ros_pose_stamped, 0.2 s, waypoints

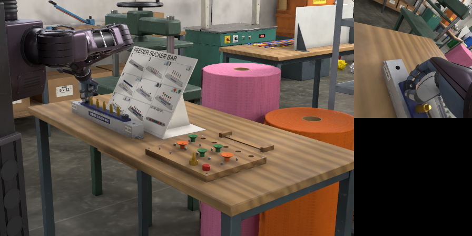R 541 123 66, -1 8 -100, 98 21 0, 17, tips 10 24 104, 20 53 105, 3 54 105, -9 36 47, -18 35 42. Base. Camera -1039 -1154 550, 85 46 -27, 48 -88 0
pose: {position: {x: 0.5408, y: 0.1231, z: 0.0658}, orientation: {x: -0.629, y: -0.776, z: -0.028, w: 0.031}}
gripper: {position: 0.0166}
thumb: {thumb_x: 0.0098, thumb_y: 0.0239, thumb_z: 0.1039}
index: {index_x: 0.0199, index_y: 0.0525, index_z: 0.1051}
middle: {middle_x: 0.0029, middle_y: 0.0538, middle_z: 0.1052}
ring: {ring_x: -0.0089, ring_y: 0.0360, ring_z: 0.0467}
little: {little_x: -0.0184, little_y: 0.0353, little_z: 0.0423}
base: {forward: 0.0000, left: 0.0000, turn_left: 0.000}

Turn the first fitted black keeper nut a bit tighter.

pose: {position: {x: 0.5410, y: 0.1216, z: 0.0653}, orientation: {x: -0.641, y: -0.766, z: -0.028, w: 0.031}}
gripper: {position: 0.0020}
thumb: {thumb_x: 0.0182, thumb_y: 0.0569, thumb_z: 0.0888}
index: {index_x: 0.0171, index_y: 0.0355, index_z: 0.0983}
middle: {middle_x: 0.0042, middle_y: 0.0371, middle_z: 0.0968}
ring: {ring_x: -0.0091, ring_y: 0.0362, ring_z: 0.0464}
little: {little_x: -0.0181, little_y: 0.0352, little_z: 0.0423}
base: {forward: 0.0000, left: 0.0001, turn_left: 0.000}
